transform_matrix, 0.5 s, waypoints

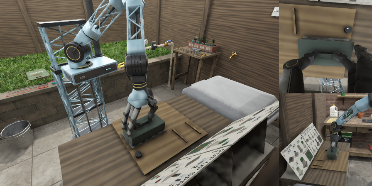R 698 0 959, 14 -2 -99, -18 -98 -1, 45, tips 0 -36 175, 30 97 176, 0 32 176, -30 95 176. Camera 1068 -360 1434, -63 57 -52, 69 73 -3
matrix: 0.973 -0.185 0.138 0.698 -0.184 -0.983 -0.017 0.000 0.139 -0.009 -0.990 0.959; gripper: 0.045; thumb: 0.000 -0.036 0.175; index: 0.030 0.097 0.176; middle: 0.000 0.032 0.176; ring: -0.030 0.095 0.176

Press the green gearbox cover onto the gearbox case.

matrix: 0.973 -0.184 0.141 0.697 -0.185 -0.983 -0.006 0.000 0.139 -0.020 -0.990 0.963; gripper: 0.030; thumb: 0.000 -0.029 0.174; middle: 0.000 0.021 0.175
